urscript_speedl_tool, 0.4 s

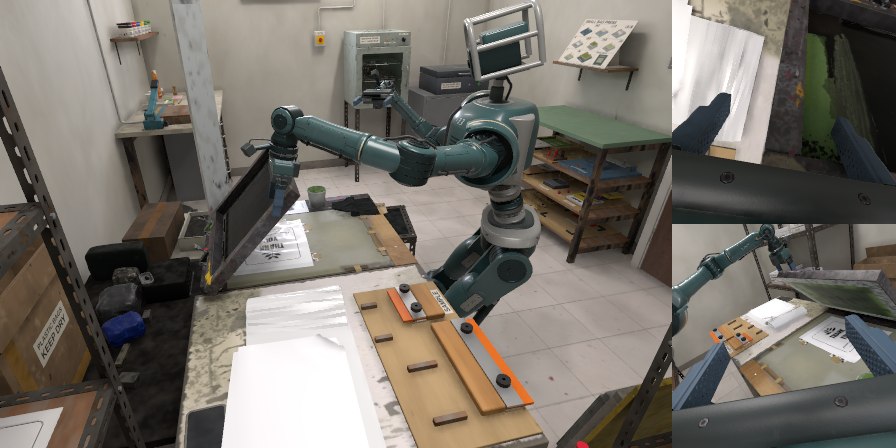R 125 326 1594, -38 7 -92, -92 5 38, 110. L -162 429 927, -23 97 -4, -22 -1 98, 96. Base. Camera 701, -1 47 88, 100 2 0

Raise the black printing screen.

speedl(in_tool([0.000, 0.000, 0.000, 0.00, 0.00, 0.00]), a=5) # right
rq_move(0) # right
speedl(in_tool([-0.008, 0.010, -0.168, -0.01, 0.02, 0.01]), a=5) # left
rq_move(33) # left
set_base([0.000, 0.000, 0.000])
